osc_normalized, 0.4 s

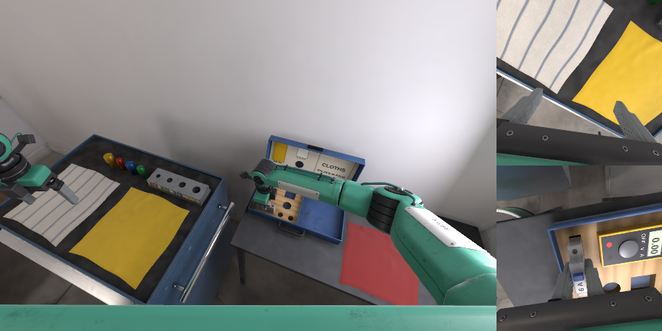R 579 -67 57, -3 -7 -100, 93 -37 0, 18. L 440 545 322, 0 0 -100, 0 -100 0, 110. Base. Head 0 49. Camera 132 3 827, 65 0 -76, 0 -100 0

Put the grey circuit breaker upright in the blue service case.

[0.013, -0.004, -0.004, 0.000, 0.000, 0.000, 1.00, -0.002, 0.001, 0.000, 0.000, 0.000, 0.000, -1.00, 0.000, 0.000, 0.000, 0.000, 0.000]
